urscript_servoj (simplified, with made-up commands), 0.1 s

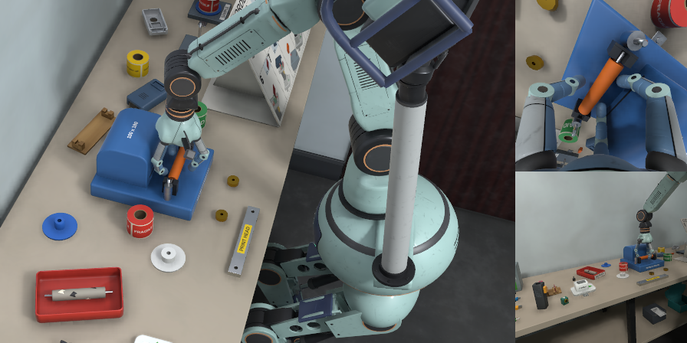R joints -11 7 117 -3 46 16, 378 73 71, -1 0 -100, 100 -5 -1, 53, tips 0 -35 146, 30 17 146, -29 17 146. Torso joints 166. Camera 182 1252 1354, 1 -68 -73, -98 -16 13
servoj([-0.1897, 0.1199, 2.0341, -0.0525, 0.8062, 0.2765])
rq_move(160)
set_thumb([0.000, -0.035, 0.146])
set_index([0.030, 0.017, 0.146])
set_middle([-0.029, 0.017, 0.146])
set_torso([0.166])

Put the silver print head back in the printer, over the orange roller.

servoj([-0.1924, 0.0957, 2.0184, -0.0513, 0.8454, 0.2767])
rq_move(159)
set_thumb([0.000, -0.034, 0.146])
set_index([0.030, 0.018, 0.146])
set_middle([-0.030, 0.017, 0.146])
